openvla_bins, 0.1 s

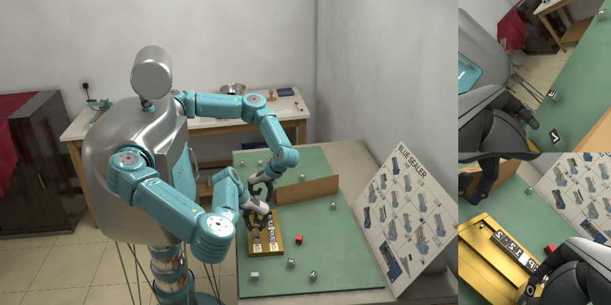R 88 250 1275, -4 87 49, 100 3 2, 7, tips 15 31 124, 16 62 125, 7 44 63. L 116 169 1422, 10 87 48, 93 9 -36, 23, tips 15 -20 124, 15 -73 125, 7 -43 74. Base. Camera 912, -10 -87 -48

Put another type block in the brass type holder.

128 128 128 128 128 128 0 128 128 128 128 128 128 128 128 128 128 129 131 129 131 129 60 128 128 128 128 128 128 128 128 128 128 128 128
